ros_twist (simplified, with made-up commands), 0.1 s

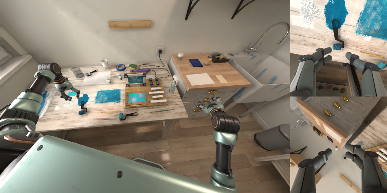R 559 -270 234, 87 -6 -49, -32 68 -66, 34, tips 0 -26 146, 12 25 147, -12 25 147. L 416 632 160, -9 -5 -99, 49 -87 0, 34, tips 0 26 145, 12 -25 147, -12 -25 146. Base. Head 14 52. Camera 126 20 726, 60 15 -79, 24 -97 0

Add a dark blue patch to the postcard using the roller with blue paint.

right_twist: {linear: {x: 0.000, y: 0.000, z: 0.000}, angular: {x: 0.00, y: 0.00, z: 0.00}}
right_gripper: {position: 0.035}
right_thumb: {thumb_x: 0.000, thumb_y: 0.000, thumb_z: 0.000}
right_index: {index_x: 0.000, index_y: 0.000, index_z: 0.000}
right_middle: {middle_x: 0.000, middle_y: 0.000, middle_z: 0.000}
left_twist: {linear: {x: 0.006, y: 0.022, z: -0.098}, angular: {x: 0.00, y: 0.00, z: 0.00}}
left_gripper: {position: 0.034}
left_thumb: {thumb_x: 0.000, thumb_y: 0.000, thumb_z: 0.000}
left_index: {index_x: 0.000, index_y: 0.000, index_z: 0.000}
left_middle: {middle_x: 0.000, middle_y: 0.000, middle_z: 0.000}
cmd_vel: {linear: {x: 0.000, y: 0.000}, angular: {z: 0.00}}
head: {pan: 0.00, tilt: 0.00}
